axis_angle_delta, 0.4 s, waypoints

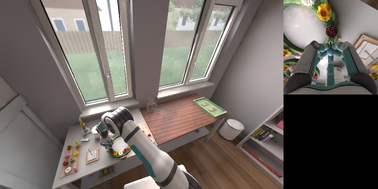R 547 345 75, 0 0 -100, 47 88 0, 20, tips 0 -18 147, 17 -5 147, 11 15 146, -10 14 146, -17 -5 146. Camera 27 166 964, 79 -22 -57, -26 -96 0

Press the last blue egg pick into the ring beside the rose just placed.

position: 0.0 -0.1 -2.7; gripper: 0.5; thumb: 0.0 1.7 -0.9; index: -2.4 0.7 -1.5; middle: -1.2 -1.7 -1.2; ring: 1.4 -1.9 -1.4; little: 2.2 0.5 -1.4
